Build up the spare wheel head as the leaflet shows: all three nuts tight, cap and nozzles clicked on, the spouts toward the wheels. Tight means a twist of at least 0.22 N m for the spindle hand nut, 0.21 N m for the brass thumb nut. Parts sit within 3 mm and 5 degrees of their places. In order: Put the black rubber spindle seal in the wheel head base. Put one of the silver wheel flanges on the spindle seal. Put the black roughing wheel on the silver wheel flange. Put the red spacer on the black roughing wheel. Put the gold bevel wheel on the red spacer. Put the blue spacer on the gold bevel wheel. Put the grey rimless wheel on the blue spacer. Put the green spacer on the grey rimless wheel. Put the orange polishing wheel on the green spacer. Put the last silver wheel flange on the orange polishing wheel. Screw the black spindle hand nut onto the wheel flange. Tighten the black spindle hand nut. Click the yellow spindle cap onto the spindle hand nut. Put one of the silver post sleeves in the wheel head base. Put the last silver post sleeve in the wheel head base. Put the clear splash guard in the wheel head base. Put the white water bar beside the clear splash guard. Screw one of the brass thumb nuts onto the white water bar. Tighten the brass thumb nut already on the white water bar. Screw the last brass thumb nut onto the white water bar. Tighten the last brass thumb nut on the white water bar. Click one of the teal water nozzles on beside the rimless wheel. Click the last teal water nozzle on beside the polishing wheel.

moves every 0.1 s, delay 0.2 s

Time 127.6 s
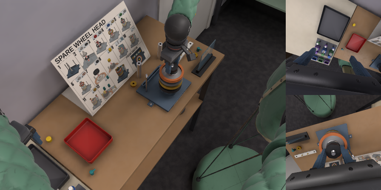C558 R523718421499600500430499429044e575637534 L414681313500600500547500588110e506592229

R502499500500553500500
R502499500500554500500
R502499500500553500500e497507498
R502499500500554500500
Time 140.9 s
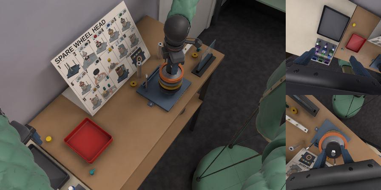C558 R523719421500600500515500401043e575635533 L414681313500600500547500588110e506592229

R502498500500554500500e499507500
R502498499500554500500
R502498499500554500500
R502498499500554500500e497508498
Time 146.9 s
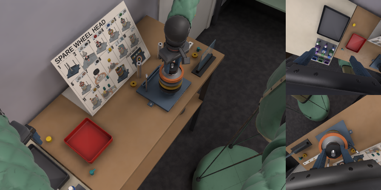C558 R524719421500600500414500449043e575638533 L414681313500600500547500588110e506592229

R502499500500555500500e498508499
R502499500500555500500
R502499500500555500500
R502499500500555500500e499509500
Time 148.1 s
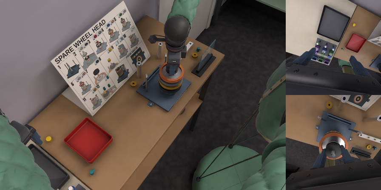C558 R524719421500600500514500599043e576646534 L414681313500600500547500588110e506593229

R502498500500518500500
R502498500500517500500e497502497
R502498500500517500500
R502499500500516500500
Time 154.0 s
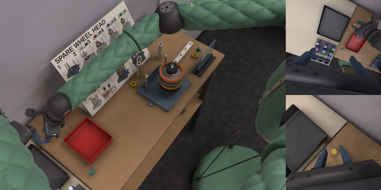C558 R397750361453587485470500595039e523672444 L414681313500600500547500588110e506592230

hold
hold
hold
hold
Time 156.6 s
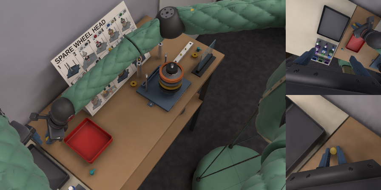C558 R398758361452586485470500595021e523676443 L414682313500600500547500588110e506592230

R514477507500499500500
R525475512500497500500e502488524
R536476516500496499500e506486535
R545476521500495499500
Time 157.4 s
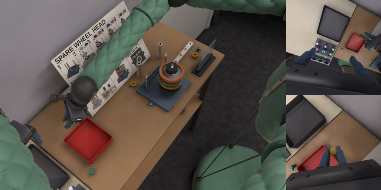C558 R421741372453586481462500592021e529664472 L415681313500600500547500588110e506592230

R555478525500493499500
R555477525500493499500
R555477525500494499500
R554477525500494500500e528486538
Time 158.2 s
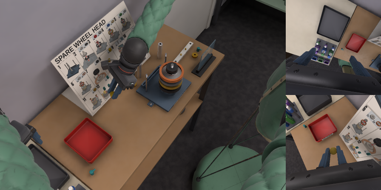C558 R467722394457586472444500583021e553649513 L415682313500600500547500588110e506592229

R555478525500493499500e538487532
R554477525500494499500e540487531
R555476525500494499500e542486529
R554479524500493499500e544487528
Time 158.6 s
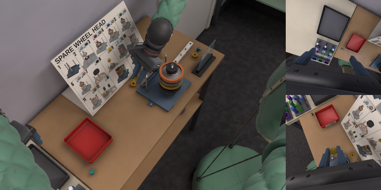C558 R490713405461586468437500577021e569642529 L414681313500600500547500588110e506592229

R552479524500493500500e546487526
R547483521500494499500
R538488517500495499500
R527495512
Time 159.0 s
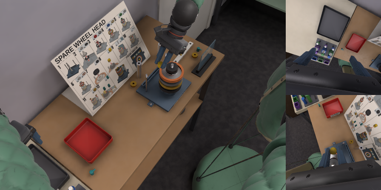C558 R513704415464586465430500571021e590636543 L415681313500600500547500588110e506592230

R517500508500498500500
R508503504
R503503501
hold
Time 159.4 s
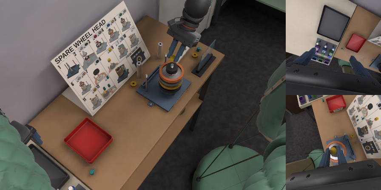C558 R523703420466586463427500568021e602635548 L415682313500600500547500588110e505592230

hold
R502499501
hold
hold
hold
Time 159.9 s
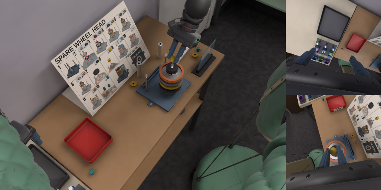C558 R523704420466587463427500568021e603636549 L414682313500600500547500588110e505592230

R501499500
R501500500
hold
hold
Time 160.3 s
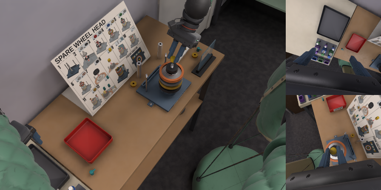C558 R523704420466586463427500568021e603636548 L414682313500600500547500588110e505592230

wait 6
R501501500
R502503501
R502507502e497504498
R502511502e498505500
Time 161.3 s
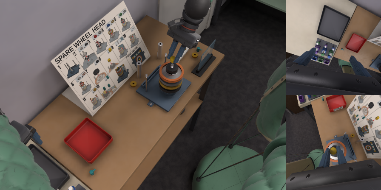C558 R522704420466586463427500568021e603636548 L414682313500600500547500588110e505592230

R502511501
R502509501
R502508501
R502508500
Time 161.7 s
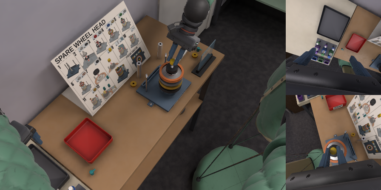C558 R523709420466586463427500568021e603638549 L414681313500600500547500588110e505592230

R502508500
R501508501
R501505501
R502505501
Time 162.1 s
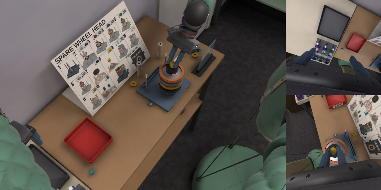C558 R523712420466586463427500568021e602641549 L415682313500600500547500588110e505592230

hold
hold
R502502501
R502499501501500499515
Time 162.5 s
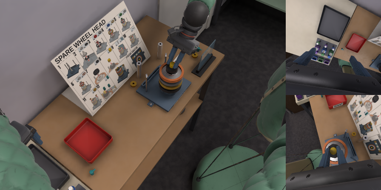C558 R523713420465586463427500568021e603642549 L415682313500600500547500588110e505592230

R502498501501500499511
hold
R502498500500500500500
hold
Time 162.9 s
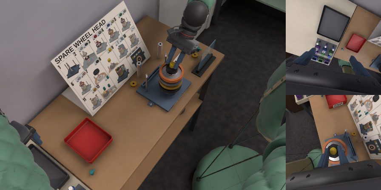C558 R523713420466587463427500568036e603642549 L414682313500600500547500588110e505592230

hold
hold
hold
hold
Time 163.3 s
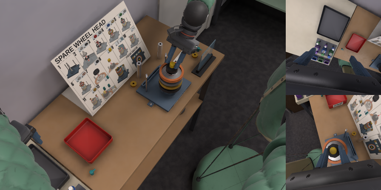C558 R523712420466587463427500568032e602641549 L415681313500600500547500588110e505592230

hold
hold
R504493503
R506486506e507489503
R508479509
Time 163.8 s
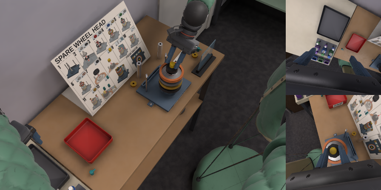C558 R523712421466587463427500568032e602641549 L414682313500600500547500588110e505592230

R508476512501500499500
R503483512502500498500
R496493510503500497504
R486505510505500495500
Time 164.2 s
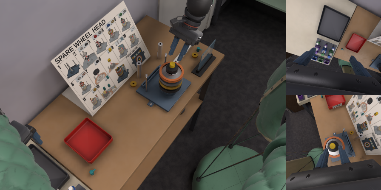C558 R525704425467587464427500568032e608636550 L415681313500600500547500588110e506592230

R477514512507500493500e471494488
R470520514509500492500e463493484
R465522515511500491500
R464523516512500490500
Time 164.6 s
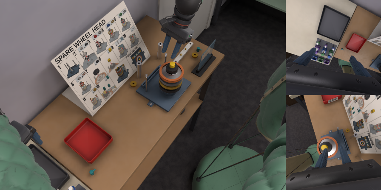C558 R517708430475593472427501568036e603632548 L414682313500600500547500588110e505592230

R464523517512500489500
R467521516511500491500e458499475
R471519514509500492500
R477517512508500494500
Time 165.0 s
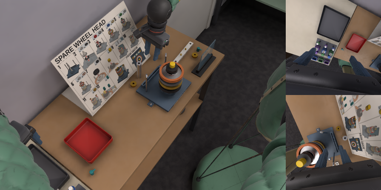C558 R501718436490599488427501568036e585630539 L414682313500600500547500588110e505592230

R483516509506500496500
R490516506504500497500
R495516504
R499511501501500500500
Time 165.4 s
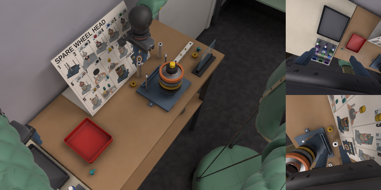C558 R491727441499600498427501568036e573631532 L414682313500600500547500588110e506592229

R501507501
hold
hold
hold
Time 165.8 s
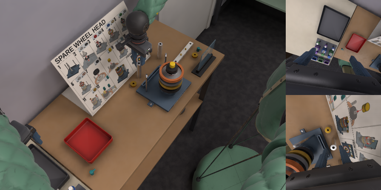C558 R490732441500600500427500568036e571634530 L414681313500600500547500588110e506592229

R501503500
R502507501500501500500
R502513501
R502516501e493511495
R502518501e492511494 Le492498509
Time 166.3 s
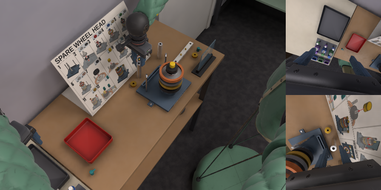C558 R490733441500600500427500568036e570635530 L414682313500600500547500588110e506592229

R501515501
R501511500
R502508500500500500464
R501502500
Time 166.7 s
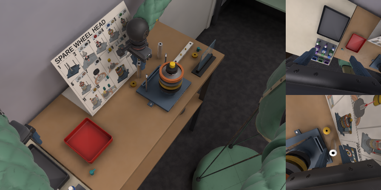C558 R490741442500600500427500569036e569638529 L414681313500600500547500588110e506592229

R502500500
hold
hold
hold
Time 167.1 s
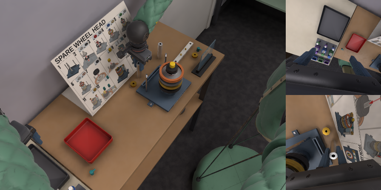C558 R490743442500600500427500569021e569640529 L414682313500600500547500588110e506592229

R501495501
R501489500
R502477498
R504467495
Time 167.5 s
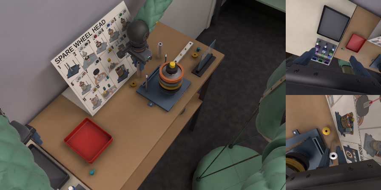C558 R490742442500600500427500569021e569640529 L414682313500600500547500588110e506592229

R505454491e498479497
R506448487e497474495
R507448481e495475493
R509451478500500500500e493477490
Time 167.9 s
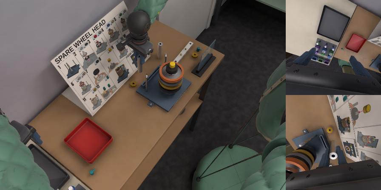C558 R491726439500600500427500569021e570632529 L414681313500600500547500588110e506592229

R510454474
R511464473
R510473473
R510485477
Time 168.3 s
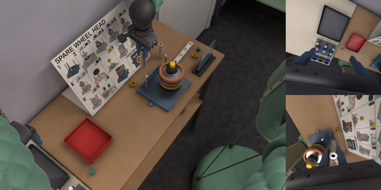C558 R495707428500600500427500568021e569620527 L414682313500600500547500588110e506592229

R508494482
R505500489
R503503495
R502503499
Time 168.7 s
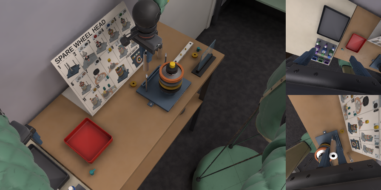C558 R498701419500600500427500568021e566616523 L414682313500600500547500588110e506592230

hold
hold
hold
R502500500
R502502500
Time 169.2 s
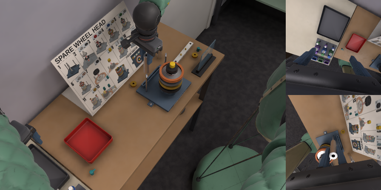C558 R498703418500600500427500569021e565617522 L414681313500600500547500588110e506592230

R502506501
R501508501
R501510500
R501513500e493508496
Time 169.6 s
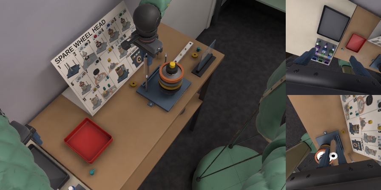C558 R498705418500600500427500568021e564618522 L414682313500600500547500588110e506592230

R502519500
R502525500
R502531500
R501533501
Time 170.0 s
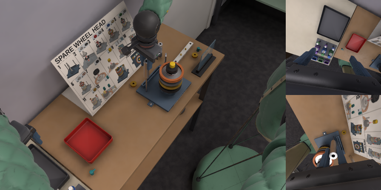C558 R498713418500600500427500568021e563621521 L414682313500600500547500588110e506592230

R501534501
R502533500e490522493
R502528500
R502525500
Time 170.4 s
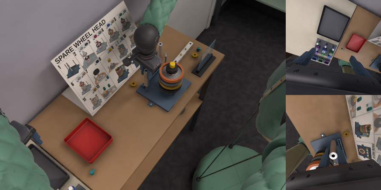C558 R498728418500600500427500569021e560630521 L414682313500600500547500588110e506592230

R502517500
R501510500500500500514
R501504500500500500511
hold
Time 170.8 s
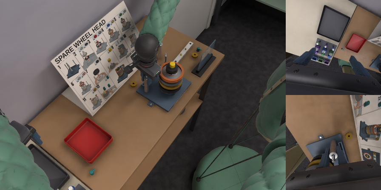C558 R498738418500600500427500569021e559636520 L414682313500600500547500588110e506592229

hold
hold
hold
hold
hold
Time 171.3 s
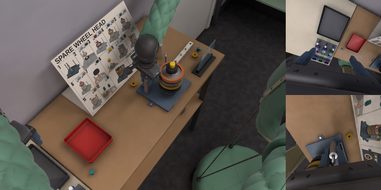C558 R498739418500600500427500569030e558637519 L414682313500600500547500588110e506592230

hold
hold
R502492501
R502483501
R501470500
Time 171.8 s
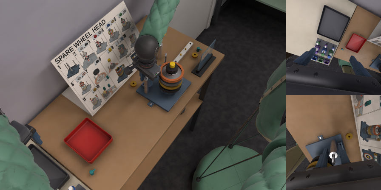C558 R498739418500600500427500569032e558637519 L414682313500600500547500588110e506592230

R501459500e501477498
R501452500
R502452502
R505461510500499500500
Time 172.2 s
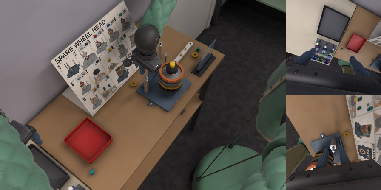C558 R498725418500600500427500568032e560630520 L414682313500600500547500588110e506592229

R508475520500497500500
R512492535500495499500
R516507548500493499505e531508526
R519515555500492500500e537512529
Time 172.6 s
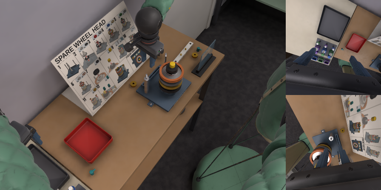C558 R500710424500600500425500566032e567621525 L414682313500600500547500588110e506592230

R520518557500491500500e540511528
R520519554500492500500
R519518553501492500500
R517518548501493500500
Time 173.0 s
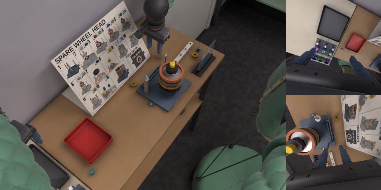C558 R507718448500600500417500556037e584624538 L415682313500600500547500588110e506592230

R514519538500494500500e525512513
R510518527500496500503
R506517517500498500500
R503513508
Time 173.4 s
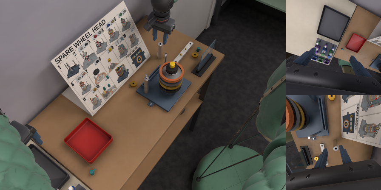C558 R514726467500600500412500548037e601629547 L415681313500600500547500588110e506592229

R502508503500500500495
hold
hold
hold
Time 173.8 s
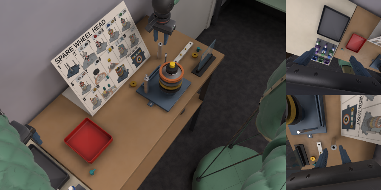C558 R514732470500600500412501547035e604633549 L414682313500600500547500588110e506592229

hold
hold
R501502501
R501506501
R501511501501500501500
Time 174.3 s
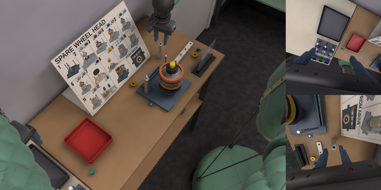C558 R514732470500600500412500547035e604633549 L414682313500600500547500588110e506592230

R501514500
R502516500
R502516500e491509497
R501512500e490506496
